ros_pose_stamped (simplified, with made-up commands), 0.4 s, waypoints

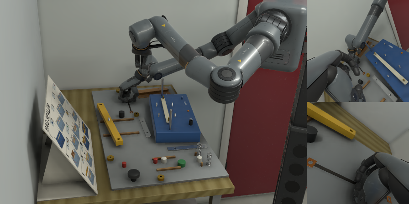R 688 -10 9, -1 0 -100, 93 36 -1, 0, tips 17 37 108, 24 53 109, 6 44 67, -13 41 59. L 501 251 283, 0 0 -100, -34 94 0, 10, tips 17 -28 108, 26 -65 110, 6 -44 75, -13 -40 66. Base. Camera 7 1547 840, 30 -85 -44, -94 -35 3
right_pose: {position: {x: 0.6876, y: -0.0099, z: 0.0095}, orientation: {x: -0.566, y: -0.824, z: 0.003, w: 0.001}}
right_gripper: {position: 0.0000}
right_thumb: {thumb_x: 0.0172, thumb_y: 0.0369, thumb_z: 0.1077}
right_index: {index_x: 0.0245, index_y: 0.0532, index_z: 0.1091}
right_middle: {middle_x: 0.0056, middle_y: 0.0439, middle_z: 0.0672}
right_ring: {ring_x: -0.0133, ring_y: 0.0410, ring_z: 0.0590}
left_pose: {position: {x: 0.5007, y: 0.2509, z: 0.2831}, orientation: {x: 0.174, y: -0.985, z: 0.000, w: 0.001}}
left_gripper: {position: 0.0096}
left_thumb: {thumb_x: 0.0171, thumb_y: -0.0282, thumb_z: 0.1078}
left_index: {index_x: 0.0256, index_y: -0.0650, index_z: 0.1095}
left_middle: {middle_x: 0.0056, middle_y: -0.0437, middle_z: 0.0749}
left_ring: {ring_x: -0.0131, ring_y: -0.0405, ring_z: 0.0662}
base: {forward: 0.0000, left: 0.0000, turn_left: 0.000}

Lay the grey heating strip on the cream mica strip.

right_pose: {position: {x: 0.6621, y: 0.0019, z: 0.0513}, orientation: {x: -0.569, y: -0.822, z: 0.003, w: 0.001}}
right_thumb: {thumb_x: 0.0182, thumb_y: 0.0407, thumb_z: 0.1062}
right_index: {index_x: 0.0245, index_y: 0.0496, index_z: 0.1067}
right_middle: {middle_x: 0.0056, middle_y: 0.0439, middle_z: 0.0652}
right_ring: {ring_x: -0.0132, ring_y: 0.0412, ring_z: 0.0585}
left_pose: {position: {x: 0.5009, y: 0.2508, z: 0.2830}, orientation: {x: 0.174, y: -0.985, z: 0.000, w: 0.001}}
left_gripper: {position: 0.0094}
left_thumb: {thumb_x: 0.0170, thumb_y: -0.0283, thumb_z: 0.1078}
left_index: {index_x: 0.0261, index_y: -0.0655, index_z: 0.1095}
left_middle: {middle_x: 0.0056, middle_y: -0.0434, middle_z: 0.0748}
left_ring: {ring_x: -0.0133, ring_y: -0.0404, ring_z: 0.0660}
